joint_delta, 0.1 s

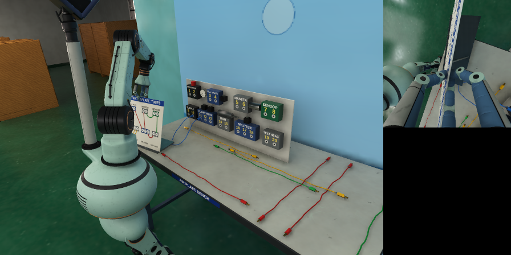R joints -44 33 81 13 74 51, 332 414 283, -31 6 -95, 93 -18 -32, 0, tips 0 -5 146, 10 5 142, 1 8 144. Torso joints 318. Base. Camera -376 -929 738, 58 71 -41, 75 -66 -7

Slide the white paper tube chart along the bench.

R500501503493496503511t500511494i489494493m511490491 B500500500
